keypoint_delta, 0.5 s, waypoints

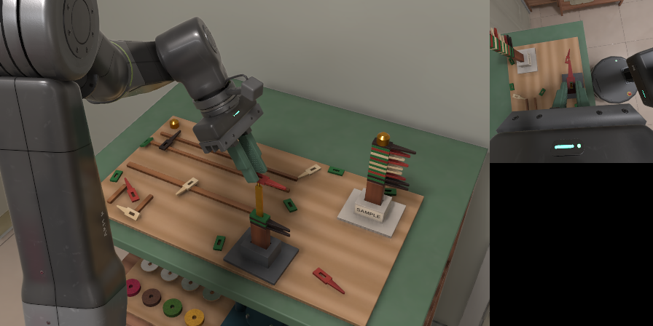R -10 610 673, 40 88 -26, -55 0 -84, 16. Base. Camera 1655, -3 66 75, 100 4 0

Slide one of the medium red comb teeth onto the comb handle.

R501506500491500486508500513
